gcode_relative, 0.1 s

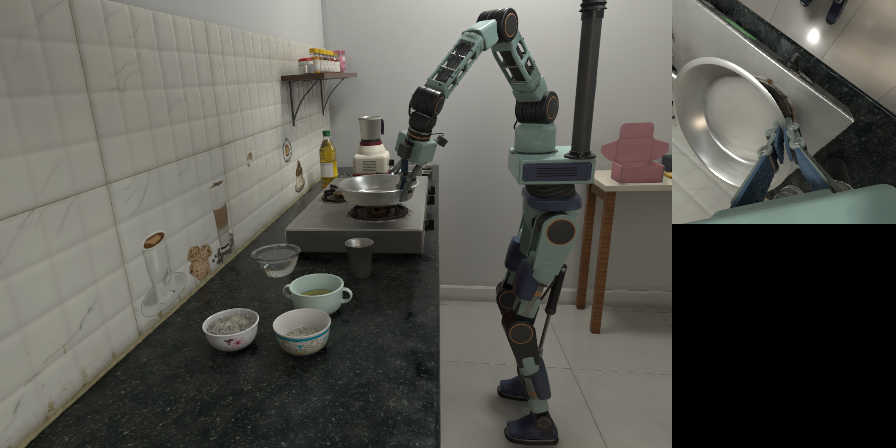R 447 382 172, 27 -25 -93, -72 59 -36, 3. Base. Camera 330 1712 501, 22 -93 -29, -97 -22 -6

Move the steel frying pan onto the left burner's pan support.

G91 G1 X0.3 Y0.1 Z-2.0 A0.0 B0.0 C0.0 S31.6
